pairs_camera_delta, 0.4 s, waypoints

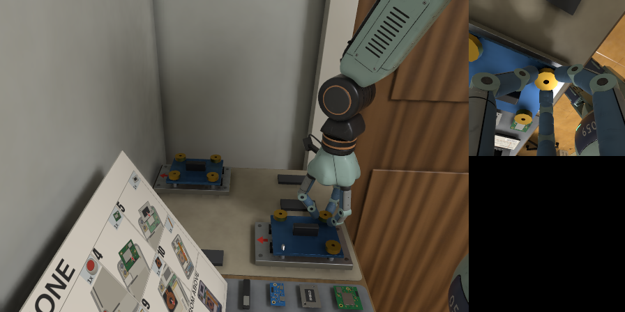R 184 116 736, -2 87 49, 99 7 -9, 22, tips 0 -20 146, 16 9 146, -17 9 147. Base. Camera 519, 2 -86 -50

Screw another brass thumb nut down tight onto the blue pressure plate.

position x=+0 y=+0 z=+0 rotation rx=+0.0 ry=+19.2 rz=+10.9 grip=-15 thumb thumb_x=+0 thumb_y=+9 thumb_z=-4 index index_x=-13 index_y=-5 index_z=-6 middle middle_x=+13 middle_y=-10 middle_z=-7 | base forward=+0 left=+0 turn_left=+0.0
